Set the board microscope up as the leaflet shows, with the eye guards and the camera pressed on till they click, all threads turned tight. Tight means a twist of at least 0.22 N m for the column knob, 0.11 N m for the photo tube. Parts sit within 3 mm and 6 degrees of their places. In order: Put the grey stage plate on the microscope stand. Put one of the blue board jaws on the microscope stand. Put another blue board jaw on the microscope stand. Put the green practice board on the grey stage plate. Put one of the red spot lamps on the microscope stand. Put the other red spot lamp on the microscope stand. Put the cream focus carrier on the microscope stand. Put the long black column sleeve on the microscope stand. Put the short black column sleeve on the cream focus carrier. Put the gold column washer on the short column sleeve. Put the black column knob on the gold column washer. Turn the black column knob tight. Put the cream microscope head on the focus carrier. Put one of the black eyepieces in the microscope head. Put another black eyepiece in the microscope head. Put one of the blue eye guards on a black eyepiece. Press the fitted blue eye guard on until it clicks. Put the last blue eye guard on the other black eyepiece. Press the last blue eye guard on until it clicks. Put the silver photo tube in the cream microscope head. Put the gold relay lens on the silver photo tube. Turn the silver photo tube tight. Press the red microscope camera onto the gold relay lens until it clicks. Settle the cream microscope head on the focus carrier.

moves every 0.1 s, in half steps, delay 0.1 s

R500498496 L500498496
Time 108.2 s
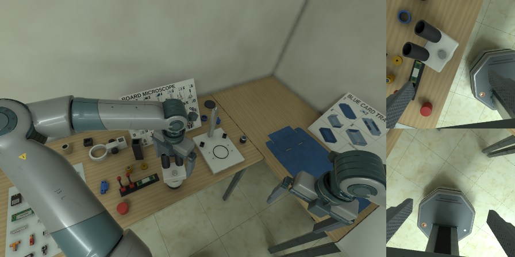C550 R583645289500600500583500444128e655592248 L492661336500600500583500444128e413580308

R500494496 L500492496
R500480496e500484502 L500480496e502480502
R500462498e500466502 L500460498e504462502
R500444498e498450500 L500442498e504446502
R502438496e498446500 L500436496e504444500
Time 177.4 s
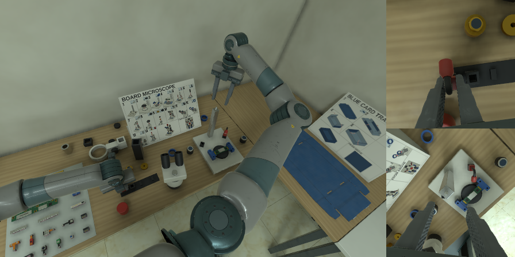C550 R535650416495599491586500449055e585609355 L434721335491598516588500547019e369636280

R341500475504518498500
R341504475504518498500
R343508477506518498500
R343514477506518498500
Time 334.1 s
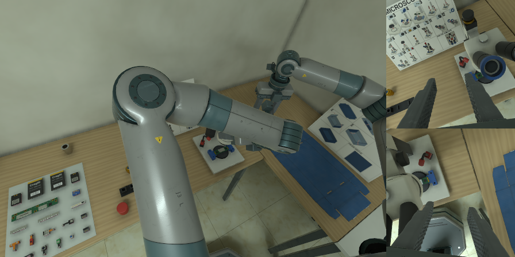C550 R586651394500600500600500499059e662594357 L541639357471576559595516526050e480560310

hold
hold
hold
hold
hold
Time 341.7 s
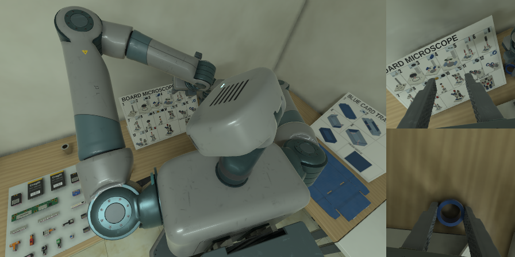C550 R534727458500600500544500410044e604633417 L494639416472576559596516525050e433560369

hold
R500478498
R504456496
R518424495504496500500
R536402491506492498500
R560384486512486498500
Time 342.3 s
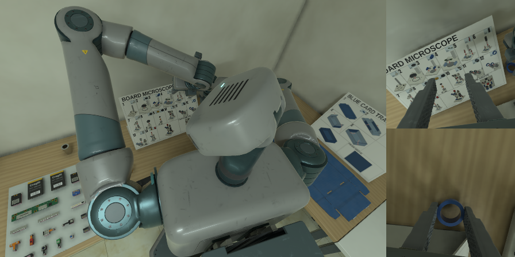C550 R535721458500600500544500410044e606630417 L494639416472576559596516525050e433560369

R577376482514482496500
R593374479516480496500
R599376477516480496500
R603380477518480495500
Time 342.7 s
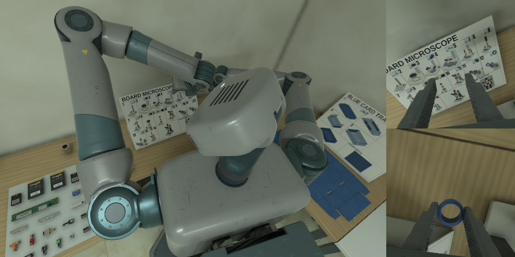C550 R549699455501599510554508416044e626615411 L494639416472576559596516525050e433560369

R603382477518480495500e604440443
R605382477518478495500e602442435
R605382477518478495500
R607384475518478497500
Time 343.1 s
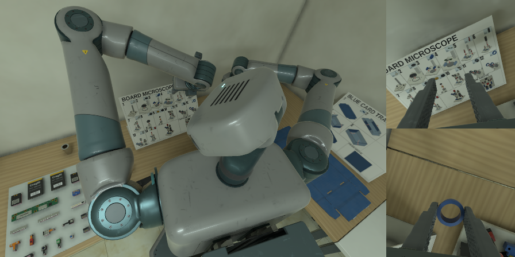C550 R564681452501598520562515423044e641608403 L494639416472576559596516525050e433560369

R605384475518478497500
R607388475518480499500
R607392475518480499500
R599408475514484500500
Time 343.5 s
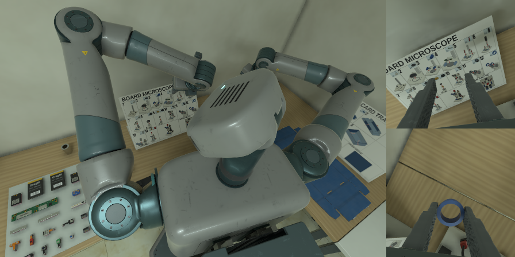C550 R583662448499595531572522434044e658602388 L494639416472576559596516525050e433560369

R587428477510490500500
R567452482
R550470487502498498500
R528486491
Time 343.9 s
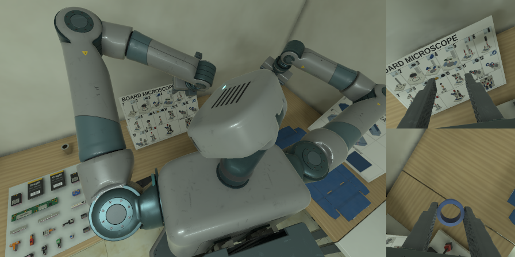C550 R599648445496593537576527442044e670603373 L494639416472576559596516525050e432560369

hold
R502496496
hold
hold
hold
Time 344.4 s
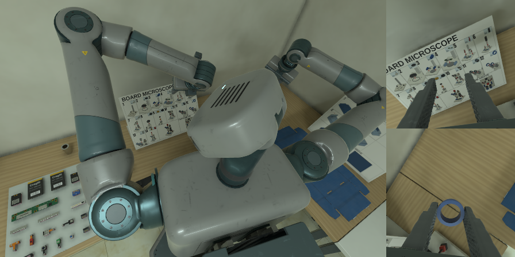C550 R602647444496593537577526442044e672603370 L494639416472576559596516525050e432560369

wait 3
B499502500
B495510500
B489521501
R492492492 B482532501
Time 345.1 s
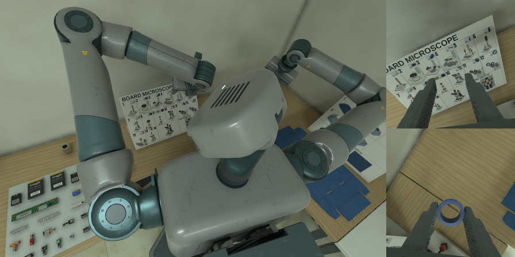C550 R602647443496593537577526442044e671603369 L493639415472576558595517525050e431560368

B477541502
B474548502
B471553502
B469556502
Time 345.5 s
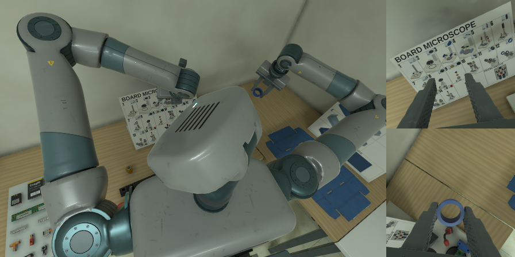C550 R586646429496593538577526442044e657603357 L478639401471576559595516525050e417560354

B469557502
B470556502
B471553502
B474547502
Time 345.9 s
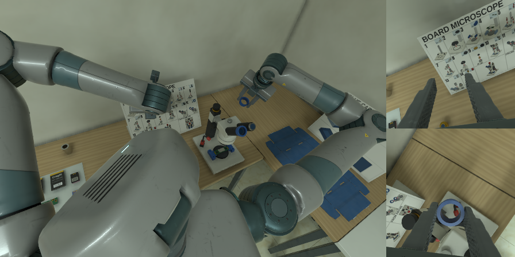C550 R566647411496593537578526443044e637603338 L458639382471576558595516526050e397560334

B478540501
B483531501
B489520501
B495509501
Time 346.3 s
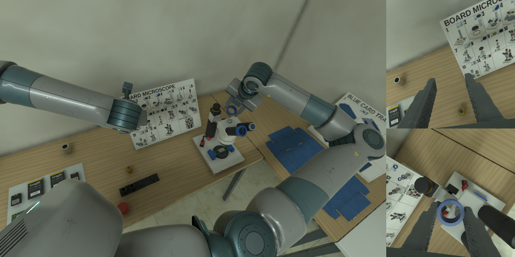C550 R551646396496593538578526443044e622603325 L443639367471576558595516526050e383561320

hold
hold
hold
hold
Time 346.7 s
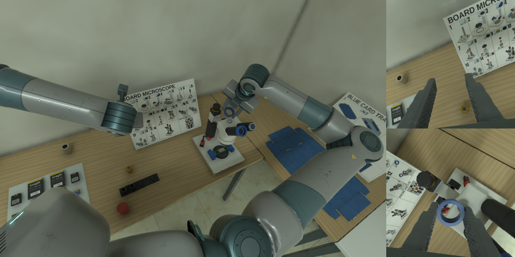C550 R549647396496593537578526443044e620603323 L441639366471576558595516526050e381561318

hold
hold
hold
hold
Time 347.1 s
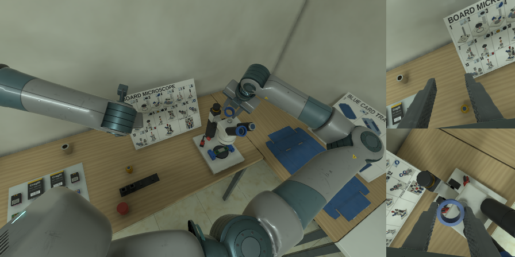C550 R549647395496593537578526443044e620603323 L441639365471576558595516526050e380560317

hold
hold
hold
hold
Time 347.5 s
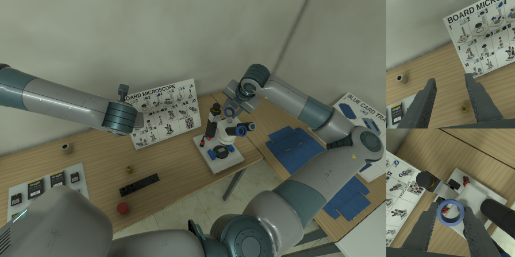C550 R549647395496593537578526443044e620603323 L441639365471576558595516526050e381560317

R500480494502498500500 L486500500
R506462490504496500500 L470504505498498500500
R519444477510490502500 L442520512496496498500
R533434463514484502500 L418540514492490494500
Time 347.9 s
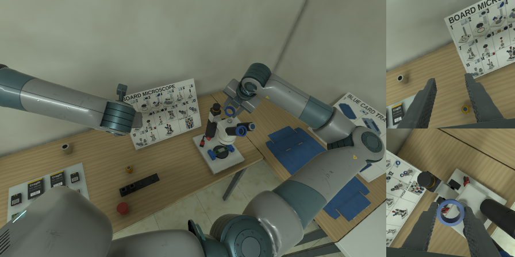C550 R550643394495592539579527445044e621603321 L439639366471576558595517526050e377562317

R550434444520476503500 L395564519484484490500
R564438430524472505500 L381580520478480487500e403568481
R574462422524472507500 L375588522476476485500e401574475
R576488420524472507500 L373592522475474483500e407578473
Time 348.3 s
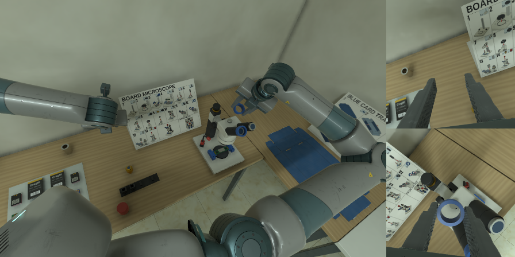C550 R557634387489588547584534457044e628606308 L424648370470582549594515532050e365569315

R570516426522474507500 L373592524477474481500e415578471
R558532436520476507500 L373592524477474481500e421576468
R541542455514482508500 L373594524477476481500e431574468
R523542473510488506500 L375594524479474481500
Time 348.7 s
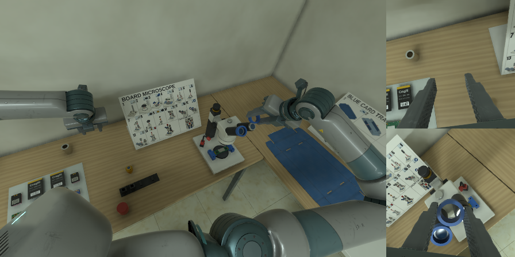C550 R569635375477580556587542476044e636618281 L402664374474591532589510544050e350582309

R508538494 L377592524479474479500
R498532506502496500500 L377592526479474477500
R496520508 L377592526481476477500
L379592526483476476500e476570487
